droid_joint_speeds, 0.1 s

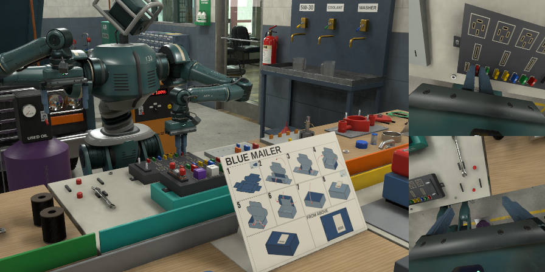R joints 109 77 -80 120 -71 112 -132, 336 -338 1125, 1 0 -100, -2 -100 0, 110. L joints 73 31 -86 121 74 -93 88, 339 72 902, 1 0 -100, -2 -100 0, 10. Torso joints 405. Base. Camera 1672 -718 1431, -79 53 -29, 56 83 0

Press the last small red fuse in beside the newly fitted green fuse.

[0.00, 0.00, 0.00, 0.00, 0.00, 0.00, 0.00, 0.00, 0.00, 0.00, 0.00, 0.00, 0.00, 0.00, 0.00, 0.87, 0.000, 0.000, 0.000, 0.00]
